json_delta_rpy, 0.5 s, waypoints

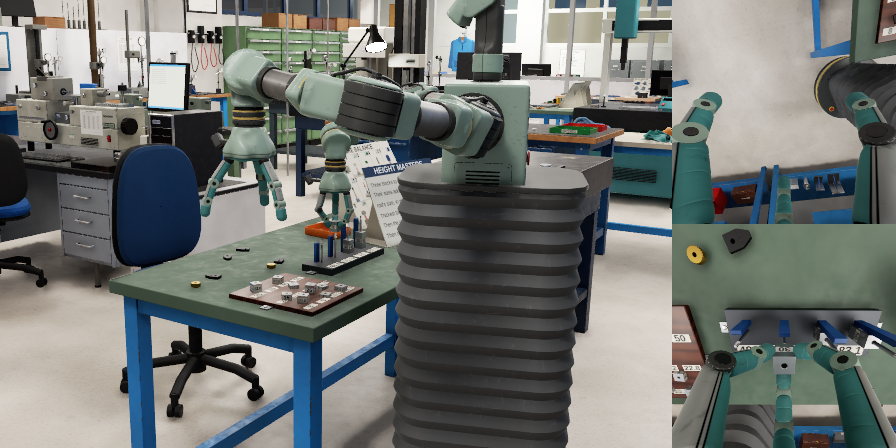R 444 -356 111, 0 0 -100, -76 -65 0, 24, tips 0 -20 146, 18 10 146, -17 10 146. L 424 419 304, 0 0 -100, 0 -100 0, 142, tips 0 82 147, 71 -41 147, -71 -41 147. Base. Camera -39 1744 582, 22 -95 -22, -97 -22 1

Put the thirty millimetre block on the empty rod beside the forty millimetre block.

{"right": {"position": {"x": -0.2, "y": -0.4, "z": -9.9}, "rotation": {"roll": -0.1, "pitch": -0.4, "yaw": 0.2}, "grip": 0.07, "thumb": {"thumb_x": 0.0, "thumb_y": 7.9, "thumb_z": -3.1}, "index": {"index_x": -10.8, "index_y": -6.7, "index_z": -5.1}, "middle": {"middle_x": 10.6, "middle_y": -5.4, "middle_z": -5.0}}, "left": {"position": {"x": -0.1, "y": 0.3, "z": -0.1}, "rotation": {"roll": 0.0, "pitch": -0.1, "yaw": 0.0}}, "base": {"forward": 0.1, "left": 0.2, "turn_left": 0.0}}
